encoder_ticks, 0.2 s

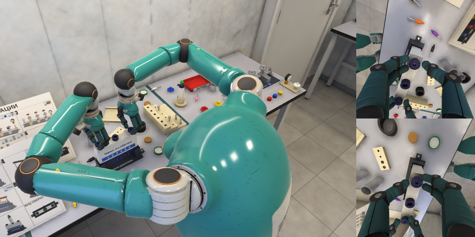R joints 97 42 -73 106 94 -89 -93, 406 -35 172, 0 0 -100, -100 4 0, 25, tips 0 -22 146, 12 20 146, -12 21 146. L joints 88 47 -63 101 -92 97 70, 453 98 173, 0 1 -100, 100 -3 0, 26, tips 0 22 146, 12 -21 147, -12 -22 147. Torso joints 474. Base. Camera -146 509 924, 38 -63 -67, -84 -55 4
3156,2528,1215,3255,3114,1036,988,25,0,-22,146,12,20,146,-12,21,146,3046,2584,1335,3199,1006,3150,2844,26,0,22,146,12,-21,147,-12,-22,147,474,0,0,2048

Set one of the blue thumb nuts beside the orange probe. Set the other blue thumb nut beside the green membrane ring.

3156,2529,1215,3256,3115,1035,1312,25,0,-22,146,12,20,146,-12,20,146,3051,2580,1330,3194,1009,3153,2521,26,0,21,146,12,-21,146,-12,-21,147,474,0,0,2048
